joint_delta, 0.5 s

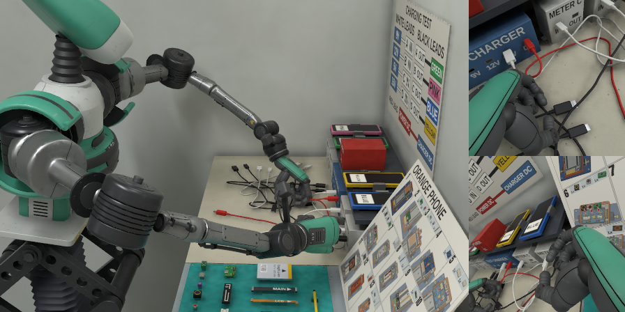R joints 95 46 -116 90 -121 -16 -73, 588 -30 115, -4 96 -29, 100 3 -3, 6, tips 17 31 106, 18 62 108, 6 43 74, -10 40 66, -21 39 60. L joints 99 65 -117 95 -81 29 -158, 533 255 2, -17 -35 -92, -98 15 13, 8, tips 18 -31 106, 18 -63 107, 6 -44 73, -10 -41 65, -22 -40 59. Torso joints 230. Base. Camera 503 -1185 714, -8 93 -36, 100 8 -2

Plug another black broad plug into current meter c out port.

R500500500501500500500501i500500500m500500501r500499500l500500500 L551525487515536533469501t500500500i500500500m500500502r500500501l501501501
